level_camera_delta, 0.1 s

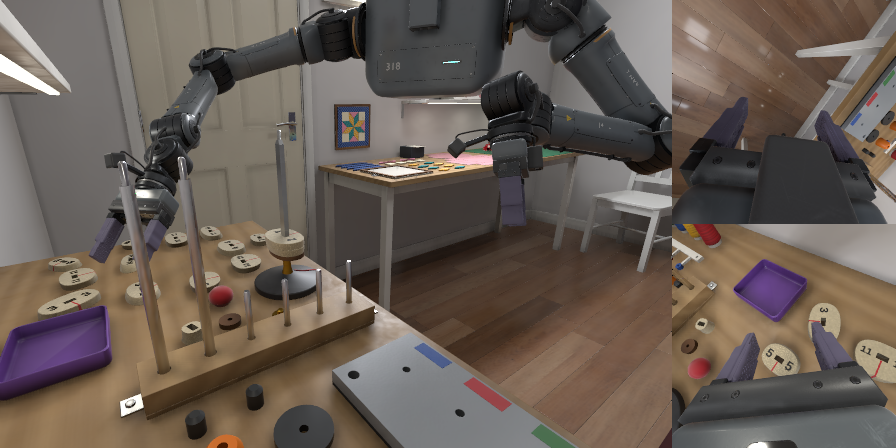R -359 220 530, -14 64 -76, -98 0 19, 72. L 299 175 558, 2 93 -36, -51 -30 -81, 94. Base. Camera 297, 0 31 95, 100 2 0

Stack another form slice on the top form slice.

R453507480503519500500 L500500500 B500500500
